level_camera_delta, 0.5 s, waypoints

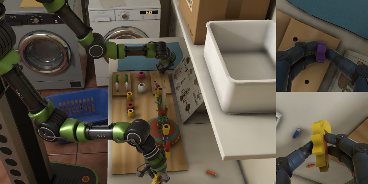R 72 1061 723, 11 99 11, -71 0 71, 11, tips 0 -15 146, 12 11 146, -12 14 145. L 148 1172 1543, -14 92 36, 92 -1 38, 9, tips 0 13 145, 12 -13 146, -12 -14 146. Base. Camera 1233, 0 66 75, 100 0 0

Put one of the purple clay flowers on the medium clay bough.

R500500499500500500489t500520491i500484493m500482492 L490450450500500500491t500486494i500511496m500512495 B500500500
